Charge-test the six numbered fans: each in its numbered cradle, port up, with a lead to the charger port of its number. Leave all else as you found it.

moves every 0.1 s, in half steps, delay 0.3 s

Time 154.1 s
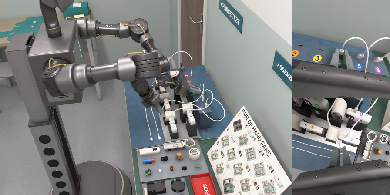C536 R501751564542590511558483420010e491652510 L555752605586549511513500401015e479676646

L496496500
L481490498
L462480495
L439474493500502500500
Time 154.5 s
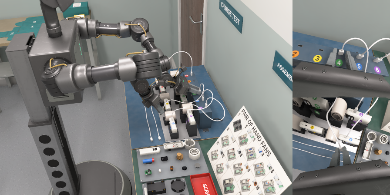C536 R501751564542590511558483420010e491652510 L554751605585551511513500401028e479676647

L419474492501502503500
L398476490500506504500e502496510
L385476493498514508500e500480509
R501500503501502498500 L389486504497526514500e499468544
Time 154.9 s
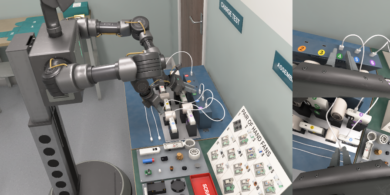C536 R501751564542590511558483420010e491652510 L543747604585552510512500401028e480674650

R504500506504502497500 L406502519500536522500e497472594
R514490522506506492500 L440512533502544528500e483476645
R522494537511510487500 L466528543503548530500e472486664
R532488553515514483500 L482530556508550530500
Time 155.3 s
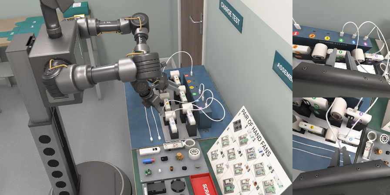C536 R501751564543590511557483420010e491653511 L524744604582557499499500400028e480671653

R542484560519514480500 L480530568513552528500
R548480566523514480500 L457526579523548527500
R554478573526516479500 L428522589532542522500
R555476575527518477500 L410514590533538518500
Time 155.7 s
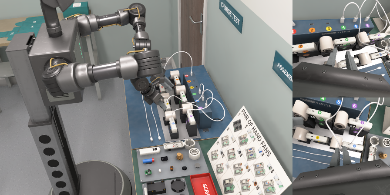C536 R507749572552584515550485415010e492653516 L517749613565573479468501405028e475667681

R549480577525518476500e499514566 L405512590534536517500e467458549
R543484572519518478500 L420512586529536518500
R536490564515520478500 L442514579523536520500
R527494551511518481500 L467516564516532521500
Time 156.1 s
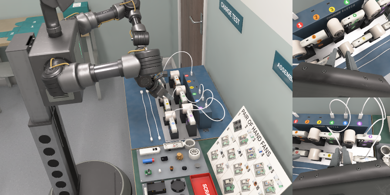C536 R517745587565573521538494408010e492656524 L503753630547586479442512420028e467663698

R519500538508516484500 L484516552512528521500
R515502525505512489500 L493514537509522518500
R510504516503508493500 L499510524506516512500
R506502510500504496500 L499506515503510508500
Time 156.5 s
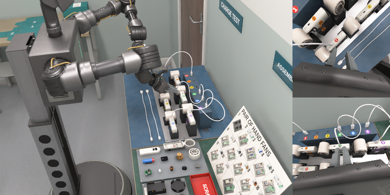C536 R524743599577561519525499403010e491660540 L493756645531593483423514438028e460658707

R505500507500504496500 L500504509502506505500
R511506514501508494500 L500502504
R520514523504512491500
R523520522503512490500
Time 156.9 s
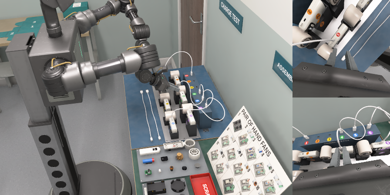C536 R526744602581557516520499402010e490664547 L492758650521596483416509446028e458658710

R521518517502508492500
R515514510
R512508503
R506506501
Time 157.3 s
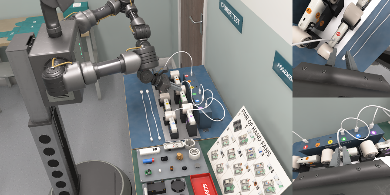C536 R529747606585552511513500401010e488668554 L493758650521596483416509447028e459658710

R503504499
R502504501
hold
hold
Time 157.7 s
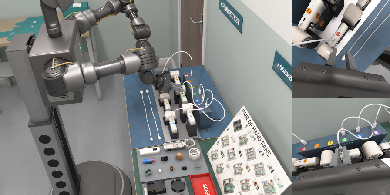C536 R532748607585551510512500401010e487671556 L493758650521596483416509447028e459658710

hold
hold
R501500498
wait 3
R498504508
R496510513497500501500
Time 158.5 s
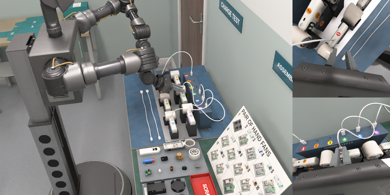C536 R532749607585551511512500401010e487671555 L493758650521596483416509447028e459658710

R497514512
R500512504e500516500
R500512500e503522490
R499514497e503524488
R499512497
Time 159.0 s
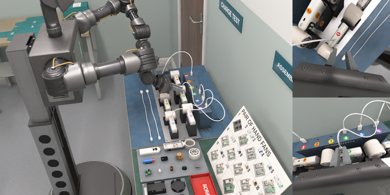C536 R531751609585552510512499401010e486672557 L493758650521596483416509447028e459658710

R500512500499500502500
R500516500
R500520500500500504500
R500524500
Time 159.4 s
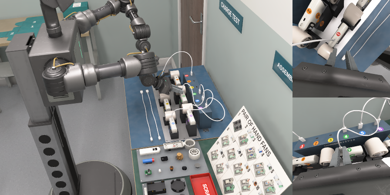C536 R531753609585551510512499401010e487676556 L492758650521596483416509447028e459658710

R500526500e500520491
R500524500499500506500
hold
R501524498
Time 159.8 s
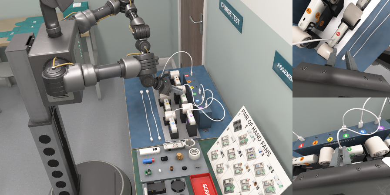C536 R532754609586551510512499401010e487678555 L492758650521596483416509447028e459658710

hold
hold
R501512498
R501502498498500508513
R500500500
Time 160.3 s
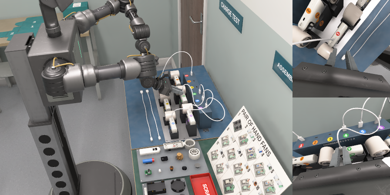C536 R531754609586550510512499401010e487679555 L492758650521596483416509447028e459658710

hold
hold
R496498498
R482488496
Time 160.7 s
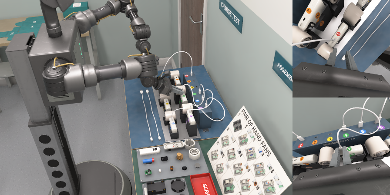C536 R532754609584553510512499401016e487678554 L493758650521596483416509447028e459658710

R465478494499498502500 L499500502
R454472484497488507500e510472480 L496500505504504502500
R454476471492478516500e518448449 L492500507507510503500
R463488449486462529500e532432389 L492500507511512505500
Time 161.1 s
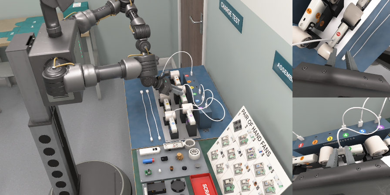C536 R529753609584554510512499401023e487677554 L493758650521596483416509447028e458658710

R471500432480450537500 L492500507511512505500e507498490
R471510417472444540500 L491504509511512505500e503510495
R463508411466442537500 L493500510511512505500e505504494
R447514403458444531500 L487504514513514506500
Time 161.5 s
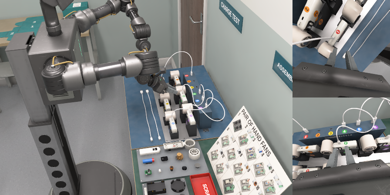C536 R521749602573565520531495405023e492666536 L491758652517598487412509453028e460657708

R438512394455444525503 L487502514512516508500
R438518390452444521500 L485504513512516508500
R448520388454444522500 L485500513514516509500
R464522400459446525500 L483498512514514509500
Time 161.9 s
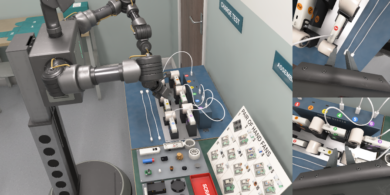C536 R513751584547585524566485426023e492657514 L489758654513599493408509462028e461656706

R480520417467450526500e491482464 L486498511510512507500
R492512452481468517500 L490500506506506505500
R499504479 L496500503
hold
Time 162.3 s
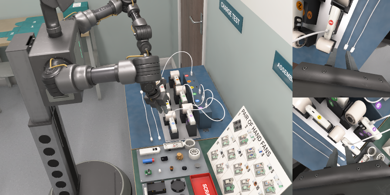C536 R504755563526596511590480461023e490653504 L486758656507600501404507472028e463655703

R500500500499500502500
hold
hold
hold
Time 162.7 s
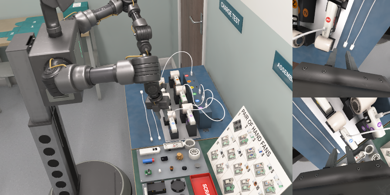C536 R503756558520598508594483471026e490652503 L485758657505600503404505474028e464654702

B496500500
B484500500
B469500500
B462500500
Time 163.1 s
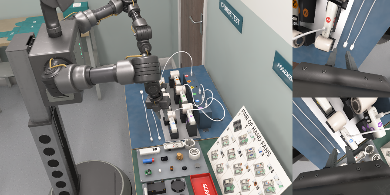C536 R503756559520598508594483472026e489652503 L485758657505600503404505474028e463654702

B467500500
R496496500 B481500500
hold
hold
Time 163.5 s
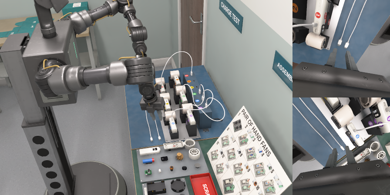C536 R494757558519598508594484472026e479652502 L476759656505600503404505474028e454654701

hold
hold
hold
hold
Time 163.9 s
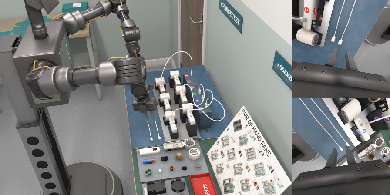C536 R489757557520598508594483472026e475652502 L471759655505600503404505474028e449654700

hold
hold
hold
hold
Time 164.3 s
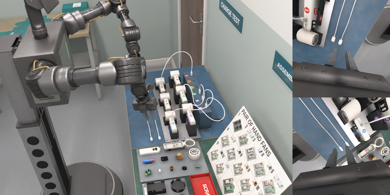C536 R488756557520598508594483472026e475652502 L470758655505600503404506474028e449654700

R492514494480488508500 L498514495511504505500
R488532488461478517497e514514589 L501530489523506511497
R490544484450470520500e516526610 L506544487532508516500
R493546479448470519500e509532618 L508544493535510515500
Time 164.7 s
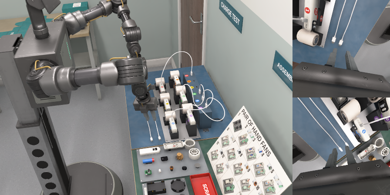C536 R488756557520598508594483472026e475652502 L471758655505600503404505474028e449654700

R494544475447472517500 L505538498540510513500
R494540475446474514500 L503532504544510510500
R500536478451478510500 L502530505541508507500
R504534482462484506500 L504528506536506504500
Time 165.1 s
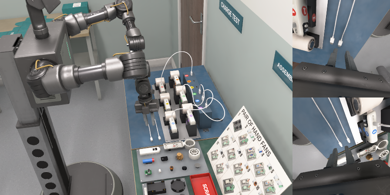C536 R487764554509598481599490493023e477656521 L471766653496598521402501480025e458658682

R505528489474492503497 L504524506523504502500
R503522495486496502500 L501518503513502502500
R499514497 L499512502
R498508499 L499508502503500499500
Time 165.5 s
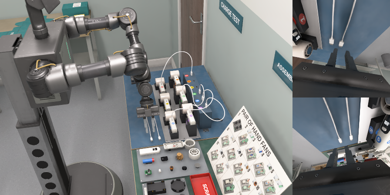C536 R486772549506587451599498510023e475666543 L472772654493588547401500486025e464667660

hold
hold
hold
hold
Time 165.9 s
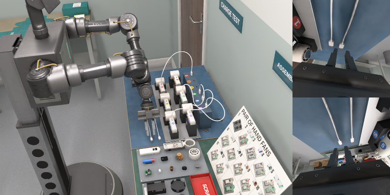C536 R487775549506584446599500512020e474670548 L472775655493585553401500486025e464671655

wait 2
R499516502500498500500 L500514500
R496530503498496499500 L500526500498502499500
R496532503 L500530500
R499524502 L502524501
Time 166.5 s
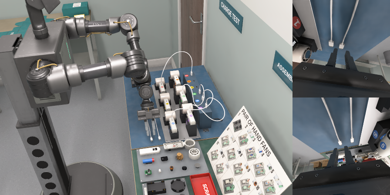C536 R487775549507584446599500512020e474671548 L472775655493585553401500486025e465671655

R500516500 L500516500
R498510499503500499480 L498510499500500500475
R500504500
hold
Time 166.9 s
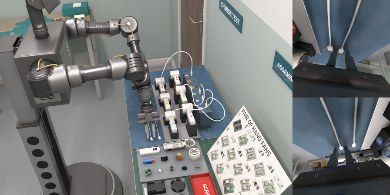C536 R487781549508583445599500514020e473676550 L472781655494585552401500487025e464676655

hold
R504500502 L504498500
R501476507504500497500 L509474491495496496500
R501450512509504495500 L512444479491492491500
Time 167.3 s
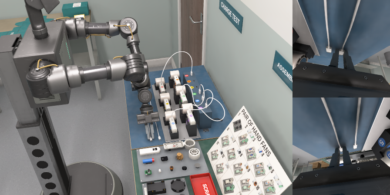C536 R486781549508584446599499514010e473676550 L472781655494585552401500487015e464676655

R501436516520508490500 L523426467478482481500
R500440518529514485500 L533426460470474470500
R500454518535518483500 L543438457463466462500
R504466515535518483500 L547450458464464460500
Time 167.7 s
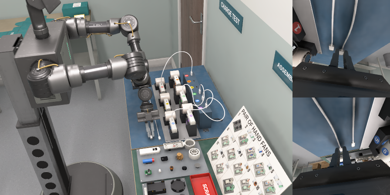C536 R487777550509585448599498513010e474671548 L474776653495587550401503485015e464671656

R505476513533520483500 L552458461464464460500
R504478515533520483500 L555458460464464460500e484474552
R501478516531522482500 L557460461465462458500
R501476516528522483500 L557460461467462457500
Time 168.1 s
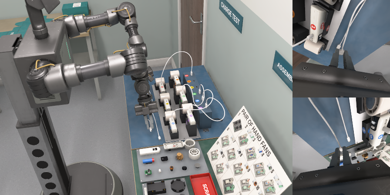C536 R487766554515594469599484499010e477659530 L483763644511596527411521459015e461658672

R501476516526524484500e498480463 L557460461469460458500
R503478517525526485500 L559460460468460460500
R502478519524526487500 L559462462468460460500
R504476520521526488500 L559464462471460459500
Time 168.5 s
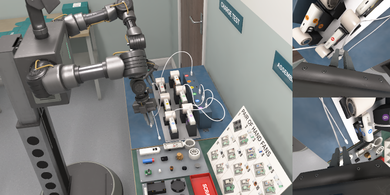C536 R487762557522596484595475482010e477656522 L492755637530595511430530435015e459656678

R505474522520526487500 L561466461471460459500
R507474523520526487500 L566468461469460458500
R507474526520528490500 L575474465469460458500
R511476528522530491500 L586482470471462459500e515532456
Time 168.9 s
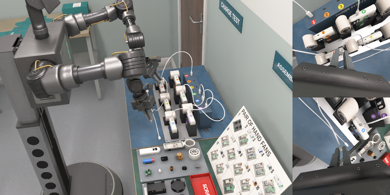C536 R488757561531595496586471458010e477653517 L506747628556583504465528411015e460657677

R515478529523530489500 L603492476472464462500e512540457
R515480529523528489500 L614504484476470466500e513546460
R512484526520524490500 L613512492481480475500e507540468
R510488520515518492500 L603514499488488483500
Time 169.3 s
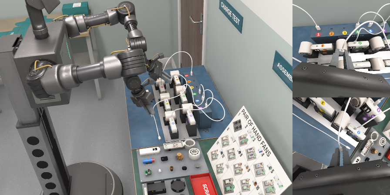C536 R490753566537593502575472440010e476652517 L519742622574567506493515401015e462662671

R508494515512512494500 L581514504494494490500
R506492510509508495500 L562512506
R505496504506506496500 L542510505
R501498503504504497500 L530506503
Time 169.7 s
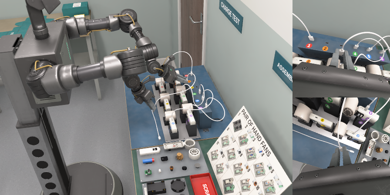C536 R492749571544589508561477424010e476652518 L543744620584554511512501401015e464671662

R501500503 L519504502
L510504503
R500500500500502500500 L504502500
R500498500
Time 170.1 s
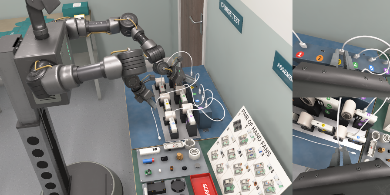C536 R493749572546588510558479421010e476652517 L551746621584553511512500401015e464673660

hold
hold
hold
L499506502499500497500
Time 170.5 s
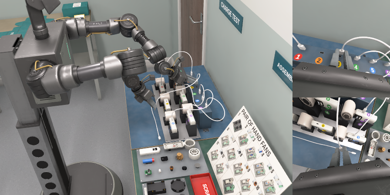C536 R493748572547588510557479420010e476652518 L553746621584553511512500401015e464673659

L499510502
L499514502
L500512500
L498514499
L500512500
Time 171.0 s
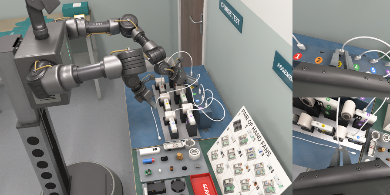C536 R493748572547588510557479420010e476652518 L552748621585552510512500401015e464675659

L500510500
L500510500
L500516500501500503500
L500520500500500504500
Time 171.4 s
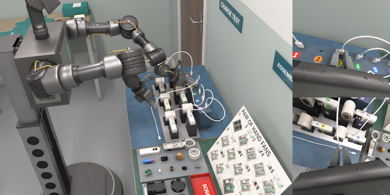C536 R493748572547588510557479420010e476652518 L552750621585552510512500401015e464676659

L500524500
L500526500
L500524500
hold
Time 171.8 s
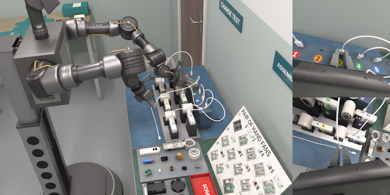C536 R493748572547588510557479420010e476652518 L552751621585552511513500401015e464677658

L500520500
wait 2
L500510500
L500500500499500506513
hold
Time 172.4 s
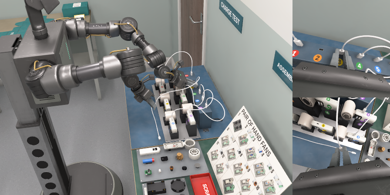C536 R493748572547588510557479420010e476652518 L552752621585551511513500401015e464678658

L498498499
hold
L496494500
L483488498
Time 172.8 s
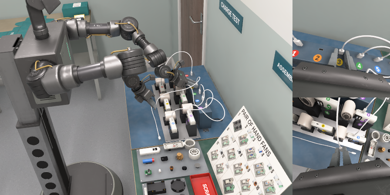C536 R493749572547588510557479420010e476652518 L553752621584553511513500401028e464677658

L464478496
L439474493e497474525
L416474490e498476528
L393474491501504503500e496480536
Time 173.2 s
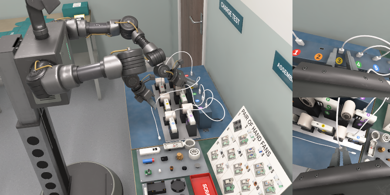C536 R493748572547588510557479420010e476652518 L550750621584553511513500401028e464676659

L377476492502508505500e494486535
R499500502 L371480500506514510500
R499500506503502499500 L378490509511522514500
R500496522509510495500 L406510528518534522500
